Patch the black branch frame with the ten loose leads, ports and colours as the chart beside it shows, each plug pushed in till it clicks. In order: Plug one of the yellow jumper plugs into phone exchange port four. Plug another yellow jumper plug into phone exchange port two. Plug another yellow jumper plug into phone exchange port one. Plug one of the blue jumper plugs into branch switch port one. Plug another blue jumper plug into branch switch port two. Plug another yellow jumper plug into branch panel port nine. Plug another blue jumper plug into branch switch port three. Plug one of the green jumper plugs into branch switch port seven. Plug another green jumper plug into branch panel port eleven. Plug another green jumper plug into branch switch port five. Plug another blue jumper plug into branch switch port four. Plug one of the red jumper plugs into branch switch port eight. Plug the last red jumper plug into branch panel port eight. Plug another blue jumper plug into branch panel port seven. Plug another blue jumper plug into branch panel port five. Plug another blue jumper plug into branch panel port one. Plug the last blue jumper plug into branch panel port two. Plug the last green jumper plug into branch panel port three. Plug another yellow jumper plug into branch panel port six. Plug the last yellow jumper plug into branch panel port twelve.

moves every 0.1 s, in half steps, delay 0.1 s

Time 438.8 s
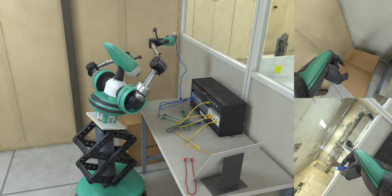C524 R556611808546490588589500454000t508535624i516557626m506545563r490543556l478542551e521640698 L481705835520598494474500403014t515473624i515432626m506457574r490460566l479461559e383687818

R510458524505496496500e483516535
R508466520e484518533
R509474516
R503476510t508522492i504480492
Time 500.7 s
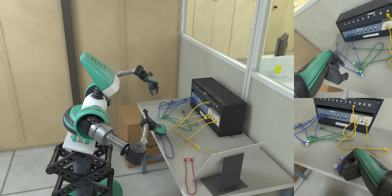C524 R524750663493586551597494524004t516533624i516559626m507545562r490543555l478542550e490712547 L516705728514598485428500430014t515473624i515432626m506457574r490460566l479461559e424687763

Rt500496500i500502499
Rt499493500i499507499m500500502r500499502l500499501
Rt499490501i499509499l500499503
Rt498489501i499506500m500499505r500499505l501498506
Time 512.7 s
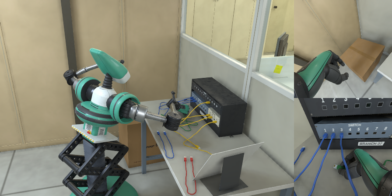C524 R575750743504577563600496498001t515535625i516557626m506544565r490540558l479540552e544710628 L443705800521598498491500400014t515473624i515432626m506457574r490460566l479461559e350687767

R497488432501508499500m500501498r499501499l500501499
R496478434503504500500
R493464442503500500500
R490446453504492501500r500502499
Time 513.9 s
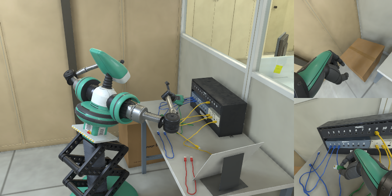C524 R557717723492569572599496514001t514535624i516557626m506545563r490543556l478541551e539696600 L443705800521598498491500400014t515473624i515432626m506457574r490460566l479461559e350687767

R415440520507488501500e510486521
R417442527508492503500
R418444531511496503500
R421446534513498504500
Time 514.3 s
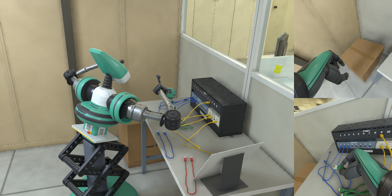C524 R539704727486566574598497521001t513535624i516557626m506545563r490543556l478541551e541694604 L443705800521598498491500400014t515473624i515432626m506457574r490460566l479461559e350687767

R427446534513500504500
R435442531517500506500
R446438528521500504500
R460436523525498506500
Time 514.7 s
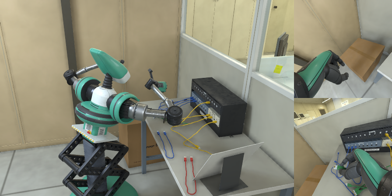C524 R524692734484556581598498521001t513535624i516557626m506545563r490543556l478541551e545694617 L443705800521598498491500400014t515473624i515432626m506457574r490460566l479461559e350687767

R472432520530498507500e503492523
R482438516530500507500e503492514
R487444513527500507500
R493460510520500506500
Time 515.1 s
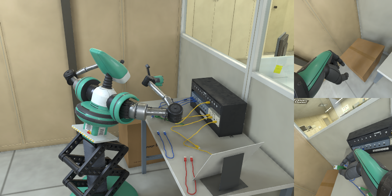C524 R519679738482539590598498520001t513535624i516557626m506545563r490543556l478541551e546692623 L443705800521598498491500400014t515473624i515432626m506457574r490460566l479461559e350687767

R497474506513500504500t506525490
R499488501507500501500
hold
hold
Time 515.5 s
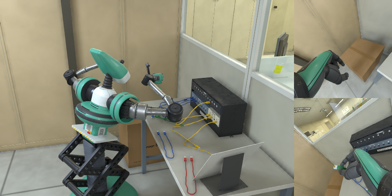C524 R518674740481531593598498520001t514535624i516557626m506545563r490543556l478541551e546692625 L443705800521598498491500400014t515473624i515432626m506457574r490460566l479461559e350687767

hold
hold
hold
R499500499
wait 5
R507496499
R516494496501502501500
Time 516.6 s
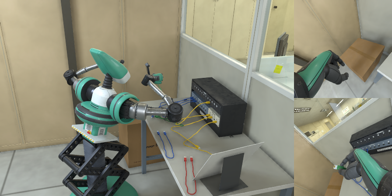C524 R518674740481531593598498520001t514535624i516557626m506545563r490543556l478541551e546692624 L443705800521598498491500400014t515473624i515432626m506457574r490460566l479461559e350687767

R530490493503504500500
R541484490504506501500
R555478484506508500500
R566476482507510501500
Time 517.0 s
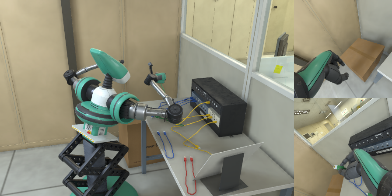C524 R525671738484528594598499517001t514535624i516557626m506545563r490543556l478541551e546692621 L443705800521598498491500400014t515473624i515432626m506457574r490460566l479461559e350687767

R576472480508512500500
R582468477510512501500
R583464476510512501500
R581460473511512503500
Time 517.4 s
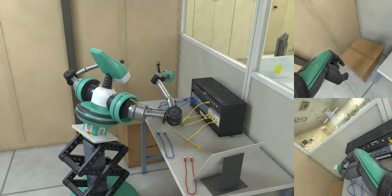C524 R541665734491523597600498509001t514535624i516557626m506545563r490543556l478541551e544692613 L443705800521598498491500400014t515473624i515432626m506457574r490460566l479461559e350687767

R576458474513512501500
R575456473514512500500
R569454473514512500500
R566452473513510501500
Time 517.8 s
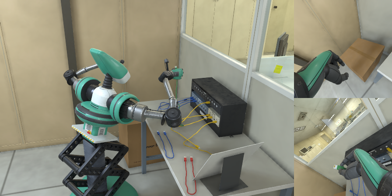C524 R558656728499514599600499501002t514535624i516557626m506545563r490543556l478541551e542692607 L443705800521598498491500400014t515473624i515432626m506457574r490460566l479461559e350687767

R558448476511508500500e497488492
R551444477511508500500e499486496
R542440480508508500500
R535438484506506500500
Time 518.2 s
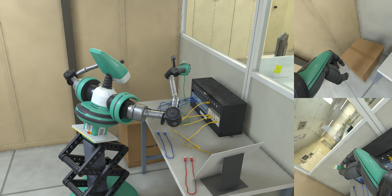C524 R570645723505506600600500495002t514535624i516557626m506545563r490543556l478541551e542690605 L443705800521598498491500400014t515473624i515432626m506457574r490460566l479461559e350687767

R527436487506506500500
R521432487
R517430489503504500500
R516428490503504500500
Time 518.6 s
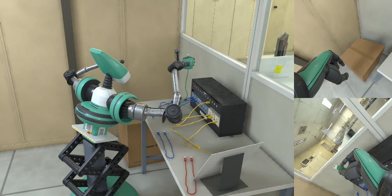C524 R576631721508503600600500492002t514535624i516557626m506545563r490543556l478541551e543687610 L443705800521598498491500400014t515473624i515432626m506457574r490460566l479461559e350687767

R514430491501504499500
R513430493501504499500
R508432494
R504432496503502500500
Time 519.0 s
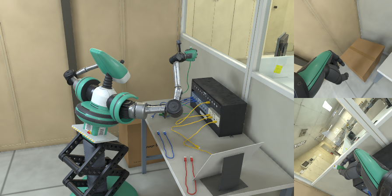C524 R579617719510502599599500490002t514535624i516557626m506545563r490543556l478541551e544682617 L443705800521598498491500400014t515473624i515432626m506457574r490460566l479461559e350687767

R503434497
R501434499
R501434499
R500436497500502500500
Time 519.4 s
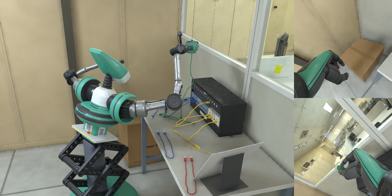C524 R579603719510501599599500490002t514535625i516557626m506545563r490543556l478541551e544675624 L443705800521598498491500400014t515473624i515432626m506457574r490460566l479461559e350687767

R499440499
R499446499
R500456500
R500464500
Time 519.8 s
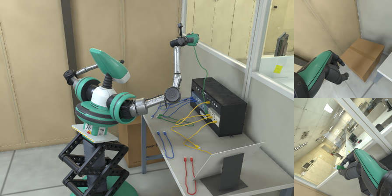C524 R579592719511501599599500489002t514535624i516557626m506545563r490543556l478541551e542667631 L443705800521598498491500400014t515473624i515432626m506457574r490460566l479461559e350687767

R500474500
R499482499
hold
hold
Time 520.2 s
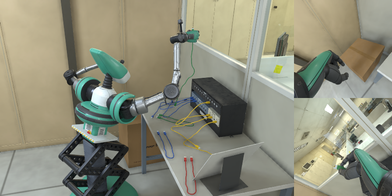C524 R579587719511501599599500489002t514535625i516557626m506545563r490543556l478541551e541663634 L443705800521598498491500400014t515473624i515432626m506457574r490460566l479461559e350687767

R501500499
hold
hold
hold
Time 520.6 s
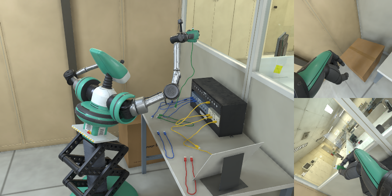C524 R579587719511501599599500489002t514535625i516557626m506545563r490543556l478541551e541662634 L443705800521598498491500400014t515473624i515432626m506457574r490460566l479461559e350687767

hold
hold
hold
hold
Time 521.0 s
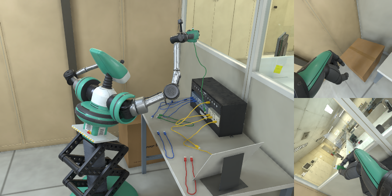C524 R579587719511501599599500489002t514535624i516557626m506545563r490543556l478541551e541662634 L443705800521598498491500400014t515473624i515432626m506457574r490460566l479461559e350687767

hold
hold
hold
hold
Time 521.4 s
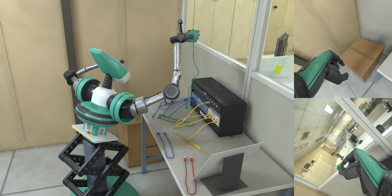C524 R579587719511501599599500489002t514535625i516557626m506545563r490543556l478541551e541662634 L443705800521598498491500400014t515473624i515432626m506457574r490460566l479461559e350687767

hold
hold
hold
hold
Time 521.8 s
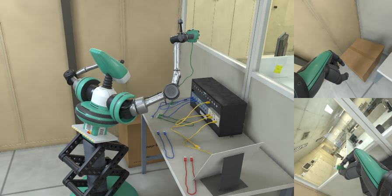C524 R579587719511501599599500489002t514535625i516557626m506545563r490543556l478541551e541662634 L443705800521598498491500400014t515473624i515432626m506457574r490460566l479461559e350687767

hold
hold
hold
hold
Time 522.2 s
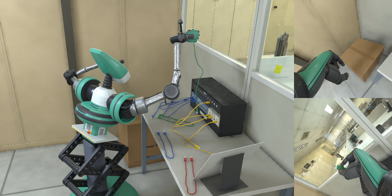C524 R579587719511501599599500489002t514535624i516557626m506545563r490543556l478541551e541662634 L443705800521598498491500400014t515473624i515432626m506457574r490460566l479461559e350687767

hold
hold
hold
hold
